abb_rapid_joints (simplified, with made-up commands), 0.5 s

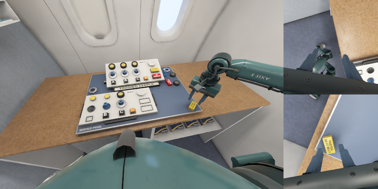R joints 86 74 -90 117 -93 87 -90, 388 -328 85, 0 1 -100, 72 69 1, 40. L joints 89 110 -69 130 -77 105 88, 239 438 196, 0 0 -100, 92 -40 0, 60. Torso joints 360. Base. Head -7 47. Camera 108 -10 468, 68 -9 -73, -13 -99 0
T_ROB_R: MoveAbsJ [86.1,73.7,-89.8,117.1,-92.5,87.0,-90.4], v10, fine, tool0;
T_ROB_R: g_MoveTo 39.8;
T_ROB_L: MoveAbsJ [88.7,109.7,-69.3,129.7,-77.0,104.7,88.2], v10, fine, tool0;
T_ROB_L: g_MoveTo 59.8;
Set_torso [360.4];
Set_base [0.0,0.0,0.0];
Set_head [-7.3,47.0];

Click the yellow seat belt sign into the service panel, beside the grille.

T_ROB_R: MoveAbsJ [85.5,74.6,-90.0,116.7,-93.1,86.4,-91.6], v20, fine, tool0;
